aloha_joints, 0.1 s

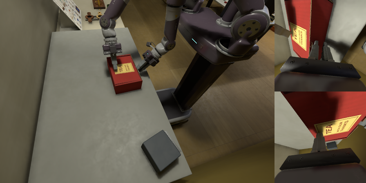R joints -8 63 17 63 -128 -47 56, 548 6 103, -2 57 -82, -100 -3 0, 0. L joints -46 45 45 98 42 -48 97, 399 1 56, 68 2 -74, -74 -1 -68, 16. Torso joints 773. Base. Camera 615 531 615, -23 -53 -81, -96 27 9
[-0.803, 0.786, 0.784, 1.710, 0.741, -0.844, 1.690, 0.17, -0.136, 1.102, 0.293, 1.094, -2.240, -0.815, 0.984, 0.00, 0.773, 0.000, 0.000, 0.000]

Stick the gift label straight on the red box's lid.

[-0.801, 0.785, 0.784, 1.710, 0.736, -0.842, 1.691, 0.17, -0.143, 1.128, 0.286, 1.072, -2.243, -0.818, 0.988, 0.00, 0.773, 0.000, 0.000, 0.000]
